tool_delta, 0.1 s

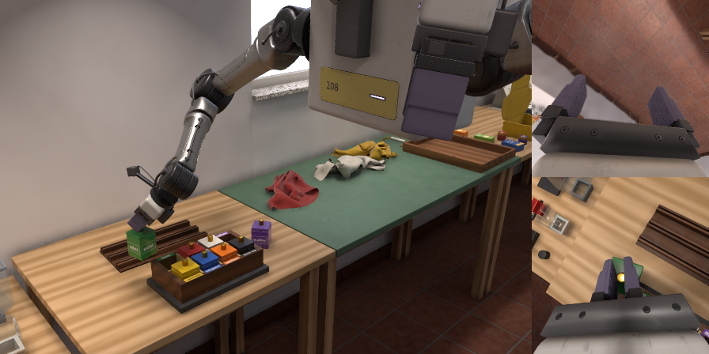R -332 597 1168, -68 72 13, 19 0 98, 14. L 141 116 435, -17 98 -9, 26 13 96, 94. Camera 785, 0 37 93, 100 0 0

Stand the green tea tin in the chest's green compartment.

R477504456490500510486 L500500500500500500500
